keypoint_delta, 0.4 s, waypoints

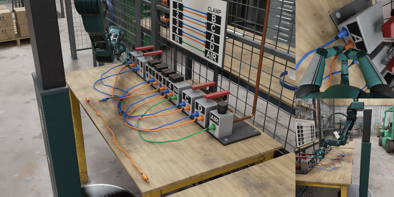R -130 718 1960, 47 84 25, 78 -27 -56, 10, tips 0 -14 153, -10 -6 133, -13 7 152. Base. Camera 1605, -1 44 90, 100 2 0

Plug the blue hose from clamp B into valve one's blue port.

R485439427520498468503501463t500499500i501501501m500499500 B499500500
